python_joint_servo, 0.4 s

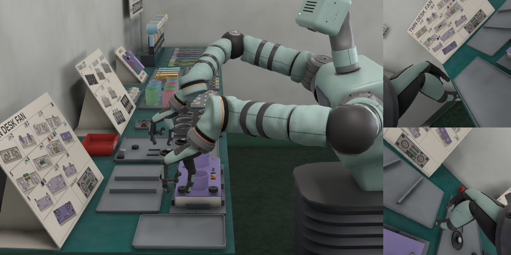R joints 113 55 -96 103 -140 83 -111, 601 -121 94, 0 0 -100, 98 -21 0, 20, tips 13 17 105, 13 62 105, 6 37 62. L joints 77 98 -58 121 91 -70 72, 527 328 132, 0 0 -100, -100 0 0, 18, tips 13 -17 105, 13 -61 105, 5 -36 62. Torso joints 153. Base. Camera 454 1460 618, 3 -96 -29, -100 -3 -1
right.servo_j([1.967, 0.954, -1.678, 1.801, -2.447, 1.454, -1.930])
right.gripper.move(0.020)
right.move_thumb(0.013, 0.017, 0.105)
right.move_index(0.013, 0.062, 0.105)
right.move_middle(0.006, 0.037, 0.062)
left.servo_j([1.339, 1.706, -1.015, 2.113, 1.596, -1.226, 1.259])
left.gripper.move(0.018)
left.move_thumb(0.013, -0.017, 0.105)
left.move_index(0.013, -0.061, 0.105)
left.move_middle(0.005, -0.036, 0.062)
torso.move(0.153)
base.move(0.000, 0.000, 0.000)

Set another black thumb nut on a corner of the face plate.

right.servo_j([1.844, 1.061, -1.684, 1.597, -2.396, 1.258, -2.055])
right.move_middle(0.006, 0.037, 0.061)
left.move_thumb(0.013, -0.018, 0.105)
left.move_middle(0.005, -0.037, 0.062)
